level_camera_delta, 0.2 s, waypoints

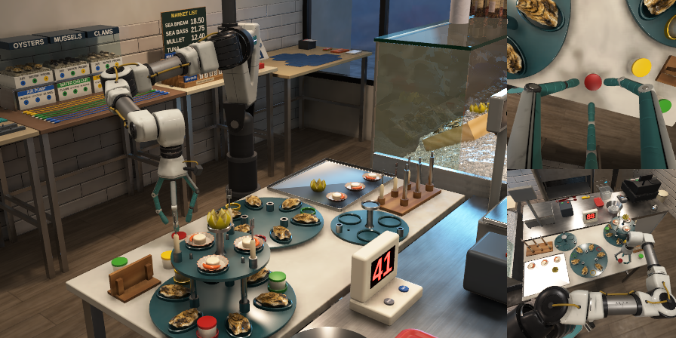R -237 747 1542, 0 100 0, -81 0 -58, 57, tips 0 -35 199, 30 18 200, -31 18 200. Base. Camera 820, -1 36 93, 100 2 0

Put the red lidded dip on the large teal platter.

R498509500500480501498t500501500i499499500m501499500 B500500500
